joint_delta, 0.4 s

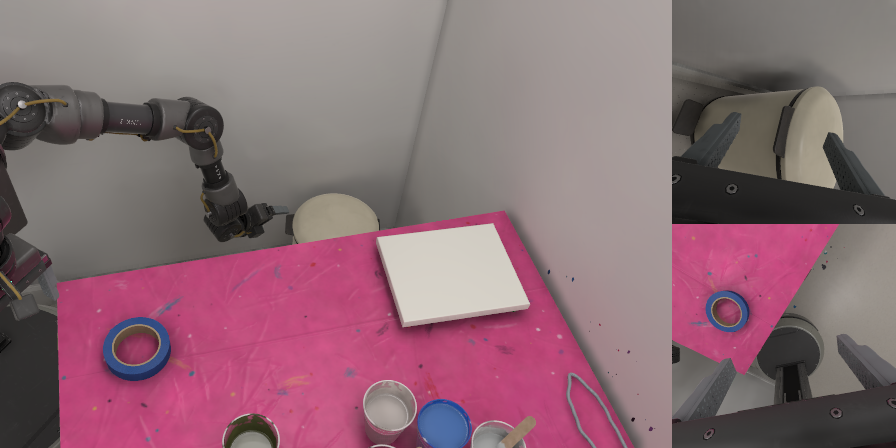R joints 164 -2 -143 95 -25 70 -167, 449 -71 1047, 0 0 -100, 0 -100 0, 110. L joints 51 57 -125 72 -29 -57 74, 338 723 396, 19 79 -58, 58 38 72, 90. Torso joints 484. Camera 993 -306 1858, -26 58 -77, 86 50 8

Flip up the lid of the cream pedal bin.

R499500500501500499500500 L461454536329552615425500
